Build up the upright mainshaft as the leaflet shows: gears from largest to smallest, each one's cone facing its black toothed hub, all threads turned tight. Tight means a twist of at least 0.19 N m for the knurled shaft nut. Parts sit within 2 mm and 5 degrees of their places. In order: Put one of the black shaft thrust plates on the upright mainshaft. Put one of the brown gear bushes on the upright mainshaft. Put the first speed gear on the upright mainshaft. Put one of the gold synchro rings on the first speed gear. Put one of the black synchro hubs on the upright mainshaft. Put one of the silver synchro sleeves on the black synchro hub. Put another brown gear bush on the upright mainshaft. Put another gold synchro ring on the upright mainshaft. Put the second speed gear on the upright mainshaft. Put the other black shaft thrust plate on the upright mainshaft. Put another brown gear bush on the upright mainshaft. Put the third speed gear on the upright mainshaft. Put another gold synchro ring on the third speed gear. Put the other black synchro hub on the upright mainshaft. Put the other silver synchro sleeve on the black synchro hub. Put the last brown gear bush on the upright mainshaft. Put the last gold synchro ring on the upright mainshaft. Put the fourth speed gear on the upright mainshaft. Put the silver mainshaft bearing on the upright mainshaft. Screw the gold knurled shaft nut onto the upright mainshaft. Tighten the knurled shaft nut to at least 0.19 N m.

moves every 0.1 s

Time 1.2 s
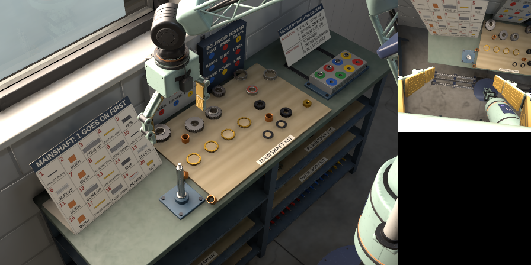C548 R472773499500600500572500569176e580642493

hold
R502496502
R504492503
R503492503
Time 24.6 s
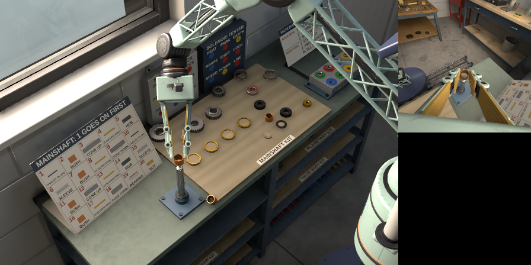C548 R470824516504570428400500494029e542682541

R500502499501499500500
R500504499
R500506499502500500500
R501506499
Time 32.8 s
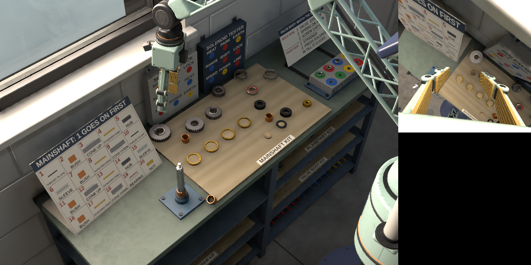C548 R458818574492599494531508595099e554668537

R488500516506518501500
R487501516506518501500
R488502515506519502500
R488504514506519502500
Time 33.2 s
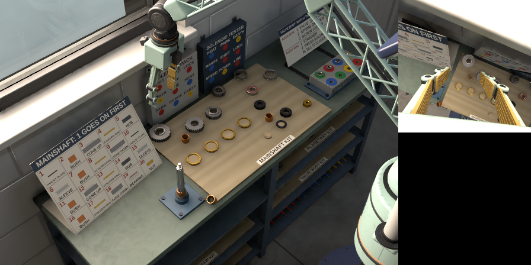C548 R453818581490599503555503583099e552670536

R489507514506518503500
R488510513506517503500
R490516513504513502500
R490524513503507502500
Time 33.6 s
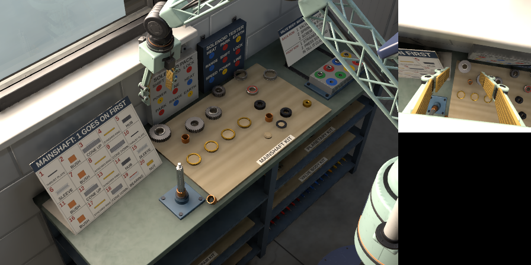C548 R448823586489599511571500570099e548673536

R493540510
R496551505501501501500
R498559502
R500560501
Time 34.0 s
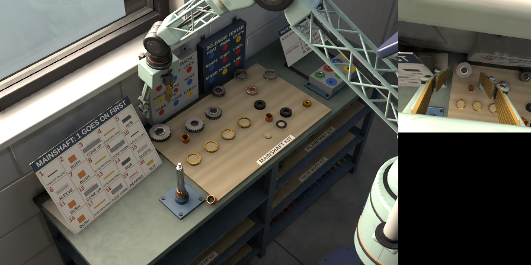C548 R447844588489599512573500569099e540684540

R501557500
R501555500
R501545500
R501532500
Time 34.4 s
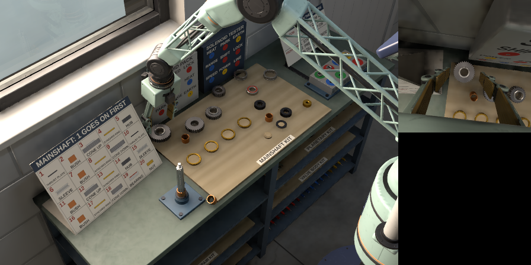C548 R447865588489599512573500569099e532696544

R500519499
R500512499
hold
hold
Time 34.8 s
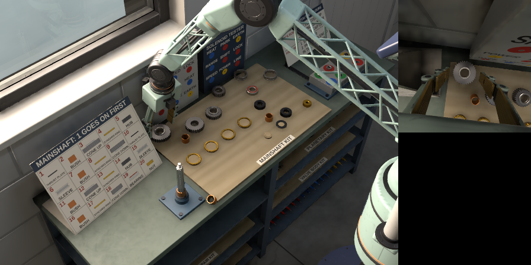C548 R447869588488599512573500569099e530699545

hold
hold
hold
R500507501
R500513501
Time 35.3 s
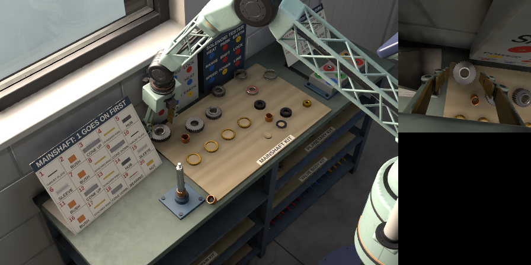C548 R447870588488599512573500569099e530699545

R499518501
R499516501
R500513501
R500510500
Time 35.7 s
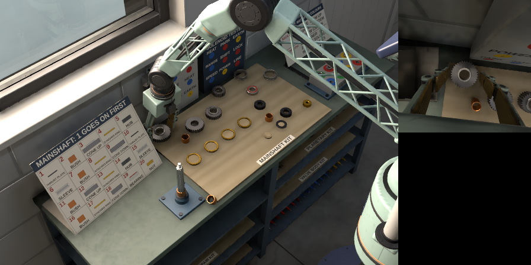C548 R447877589488599512573500569099e527704546

hold
hold
hold
R500500500500499500482
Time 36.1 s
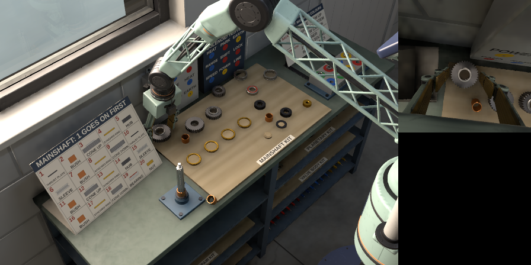C548 R447877589488599512572500569099e527704546

R500500500
hold
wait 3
R500500500500500500490
hold
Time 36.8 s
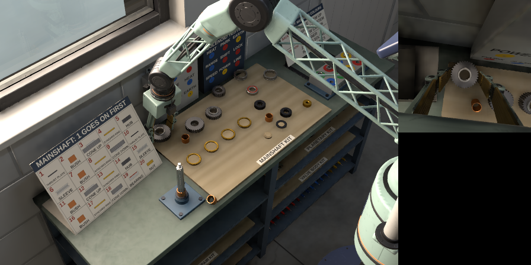C548 R447877588488599512572500570088e527705546

hold
hold
hold
R500490500
R500478500
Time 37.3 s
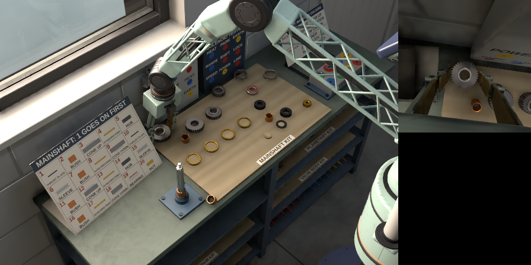C548 R447877588488599512572500569087e527704546

R500460500
R500447500
R500441500
R502440497
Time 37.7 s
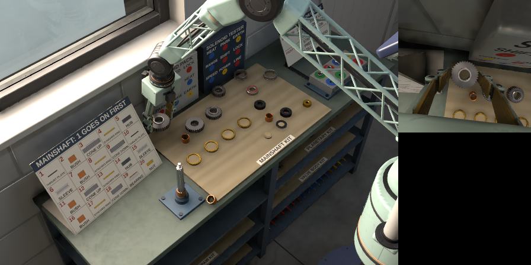C548 R447858588488598512572500570087e534692543

R508446489
R516453478
R525464467
R530474460
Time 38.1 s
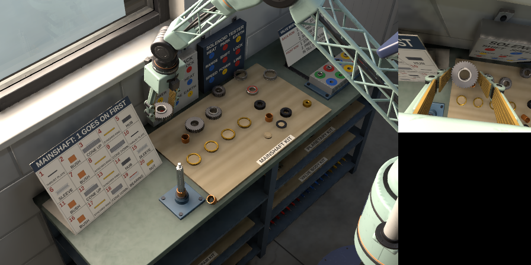C548 R453840581487598513572500570087e544677535

R531481455
R530482454
R528482452
R524482451
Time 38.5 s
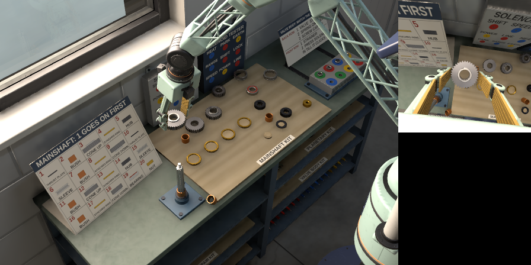C548 R465833562487598514572500569087e554664524

R520482449
R515482448
R509482446
R503483445
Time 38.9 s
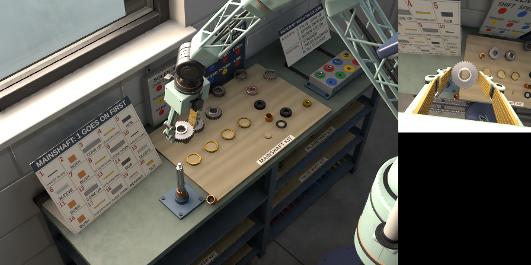C548 R472826541487598514572500569087e561656511

R499487444
R497490445
R496498452
R497504462
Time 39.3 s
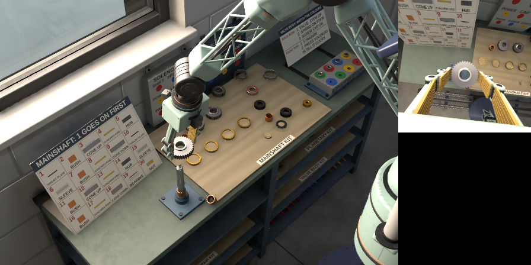C548 R472822520488598514572499569087e562653499

R497507474
R499506483
R499505490
R499503494
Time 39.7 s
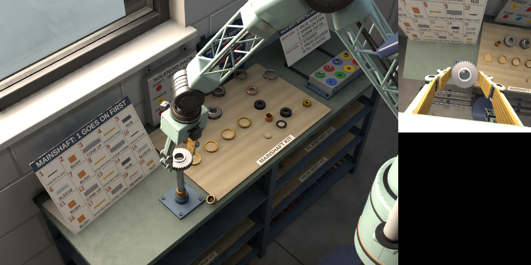C548 R471826512488598513572500569087e560655495

hold
hold
hold
R500507500
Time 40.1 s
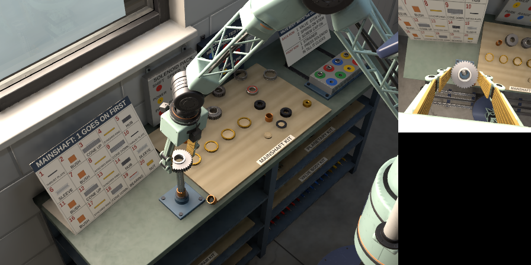C548 R471826511488599512572500569087e559655495

R501517500
R500530500
R501537500
R500542500
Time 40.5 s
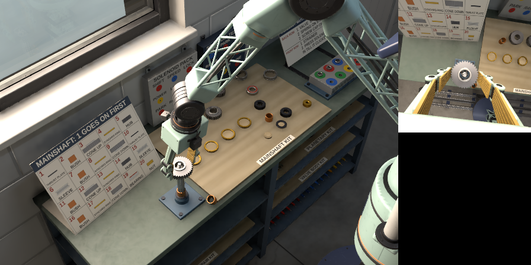C548 R471838511488599512572500569087e552660495

R501543500
R500541500
R500540500
R501533500
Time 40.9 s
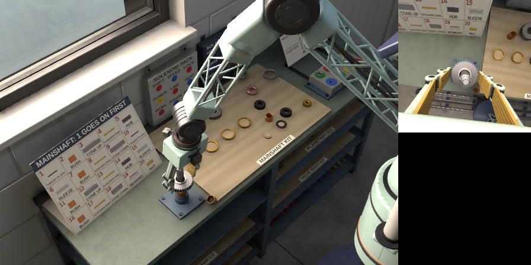C548 R471856511488599512572500570087e541671496

R501525499
R501514499
R500510500
R501510500
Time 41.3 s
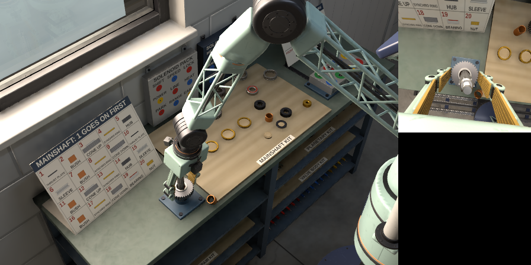C548 R471864511488599512572500569087e536676497

R500513500
R500512500
R500507500
hold
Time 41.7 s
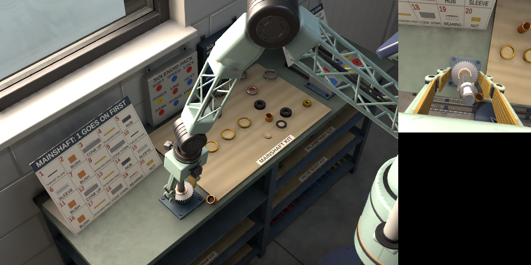C548 R471869511488599512572500570087e532680497

hold
R500498500
hold
hold
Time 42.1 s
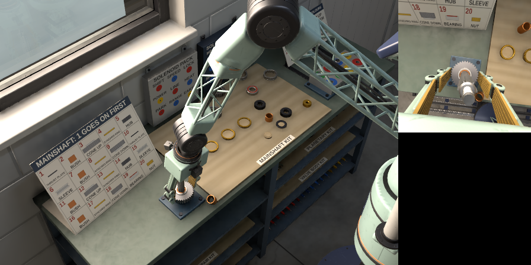C548 R471869511488599512572500570087e533680497

hold
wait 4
R500498500500500500513
R500500500
hold
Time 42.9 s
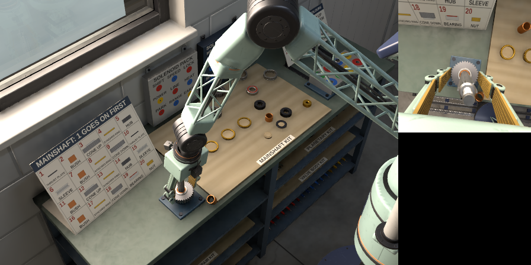C548 R471869511488599512572500569093e532680497

hold
hold
hold
R501491500
R501480500
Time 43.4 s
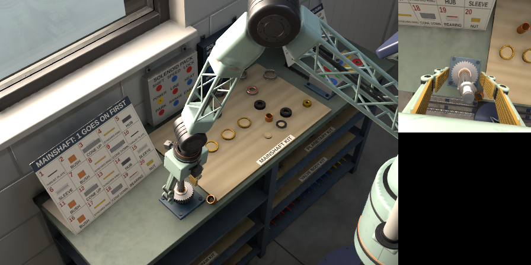C548 R471867511488599512572500569101e533679497

R500462500
R500451500
R500443500
R500441501
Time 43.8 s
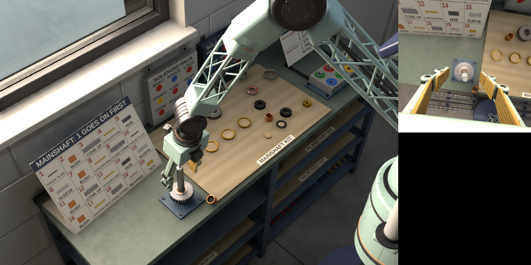C548 R471847511487598512572500570101e545667496

R500442505
R503445511
R506460528499501498500
R509479544498500497473
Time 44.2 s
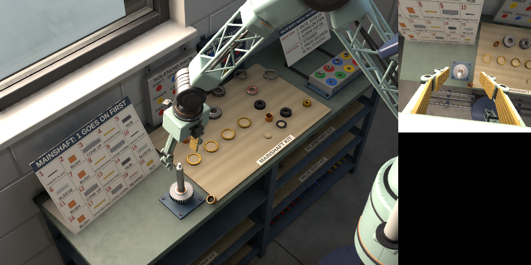C548 R473827519488599512572500569101e559655498

R510504553497500496500
R511521552496500497500
R510536546497501497500
R509544541498501497500
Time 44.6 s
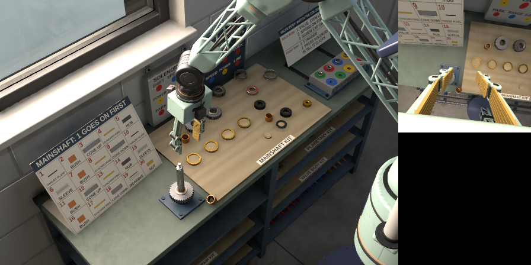C548 R477836539493600506572501569073e556660513

R508548534498500497500
R507551532498500497500
R507551529498500497500
R505548525499500498500
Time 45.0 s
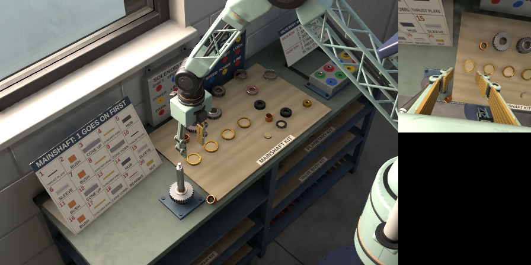C548 R479857551498600501572501569074e545673526

R504540519499500498500
R503530511
R502519505
R501511502501500500500
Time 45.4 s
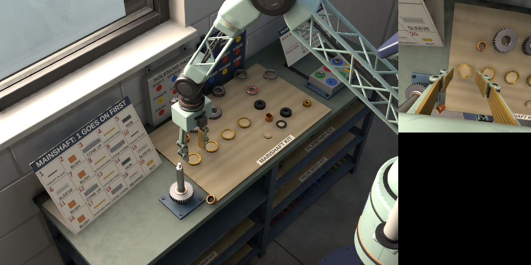C548 R480868556500600500572500569074e538683533

hold
R499501500
hold
hold
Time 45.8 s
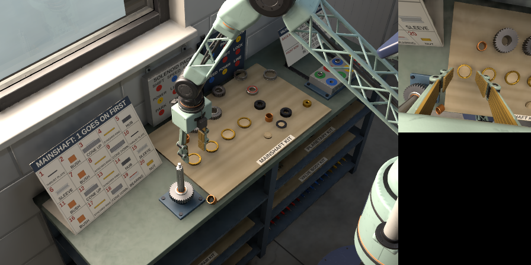C548 R480869556500600500572500569074e537683533

hold
hold
R500510500
R499519500
R499521500
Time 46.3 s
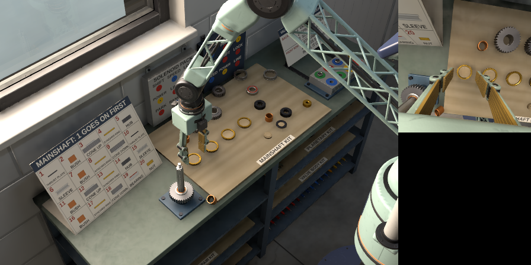C548 R480872556500600500572500569074e536686534

R500514500
R501506500
R500503500
hold
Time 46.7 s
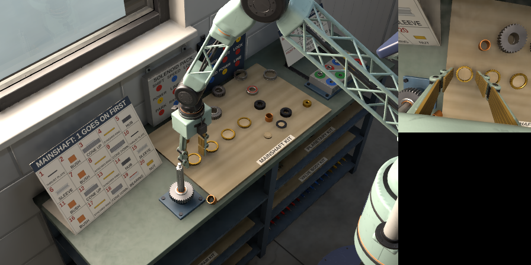C548 R480876556500600500572500569074e534689535

R500500500500500500477
R500500500
hold
hold
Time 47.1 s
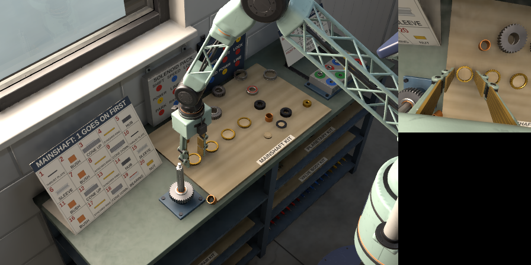C548 R480876556500600500572500569059e534689535

hold
hold
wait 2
R500490500500500500490
R500478498
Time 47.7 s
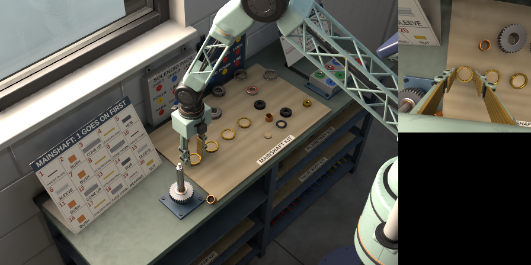C548 R480875556500600500572500569057e534688534

R498463491
R496455484
R494451475
R493452469
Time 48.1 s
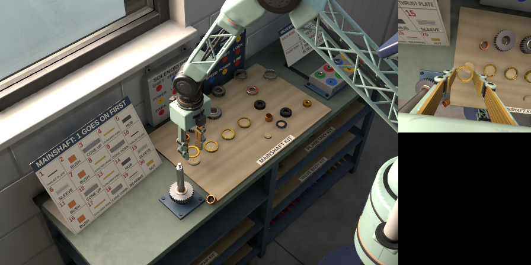C548 R479858550499600501572500569056e542676527

R492454465499500499500
R492454465
R492453465
R492454464
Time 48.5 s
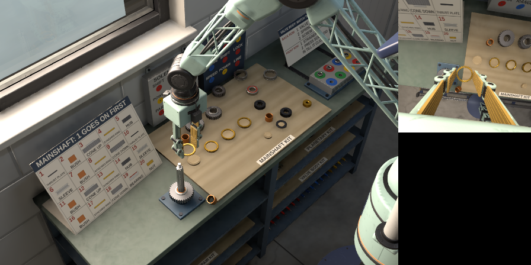C548 R476839535499600501572500569056e550665515

R492456463
R491461461
R491477462
R491494465
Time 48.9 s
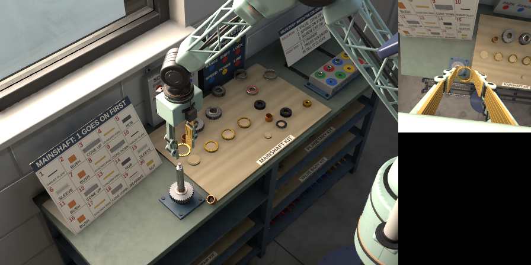C548 R472823520500600501572499569056e557658505

R493506474
R497509484
R499508492
R499506496
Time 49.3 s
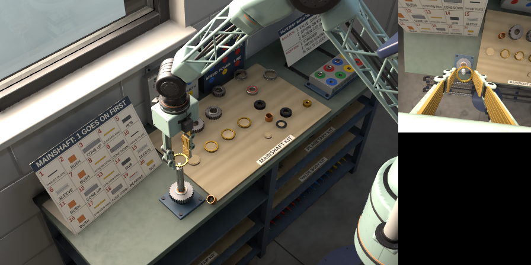C548 R471826512500600501572499569056e554659501

R499503498
hold
hold
hold
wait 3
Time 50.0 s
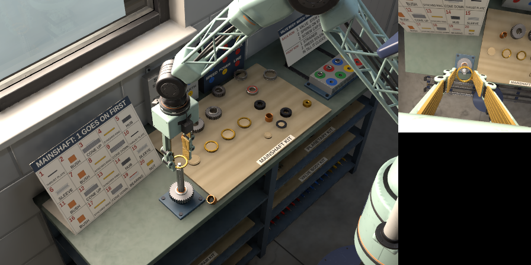C548 R470827512500600500572500569056e554660501

R500510500
R500522499
R499536500
R500542500
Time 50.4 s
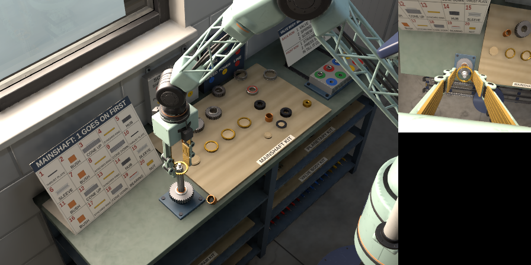C548 R470837512501600500572499569056e549664502

R500546500
R500547500
R500545500
R500542500
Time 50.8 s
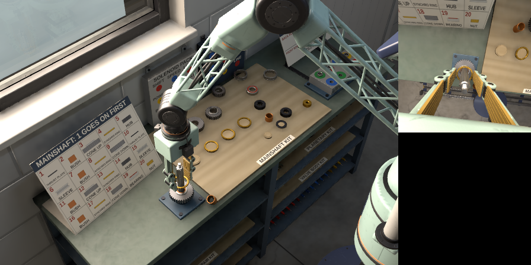C548 R470856512501600500572499569056e538674503

R500532500
R500522500
R501512500
R500508500
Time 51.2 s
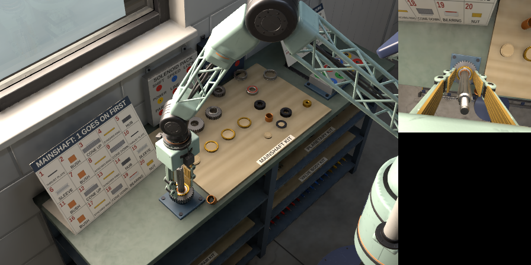C548 R470865512500600500572500569056e533680504

hold
hold
R500500500
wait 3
R500500500500500500513
hold
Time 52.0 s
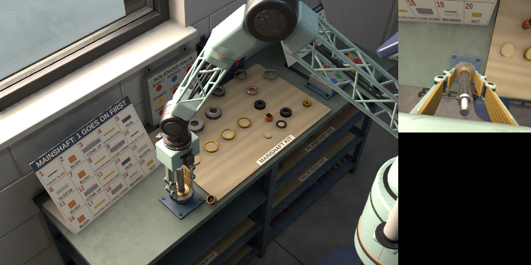C548 R470865512500600500572500569059e532681504

hold
hold
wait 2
R500491500
R500480500
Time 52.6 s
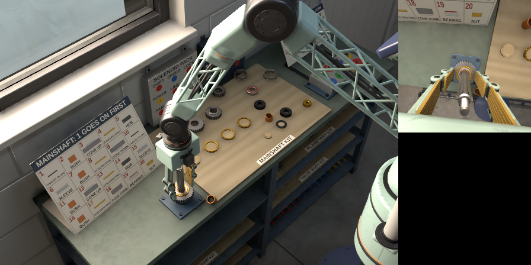C548 R470864512500600500572500569070e533680504

R501463500
R500451500
R500444500
R500443500
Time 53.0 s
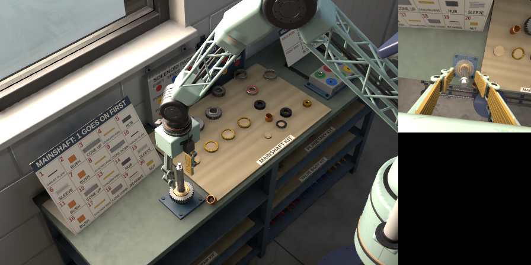C548 R470846512499600500572501569070e544669502

R502444503
R506445509
R515459523
R524476537500500499494
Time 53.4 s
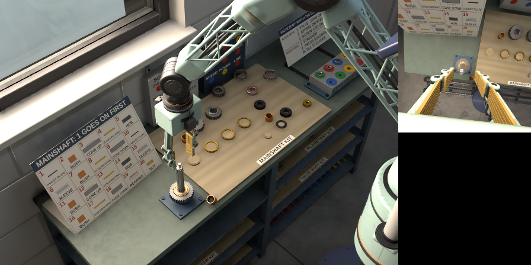C548 R473825516499600500572500569070e557657503

R530493546
R532503548
R532511547
R532516548
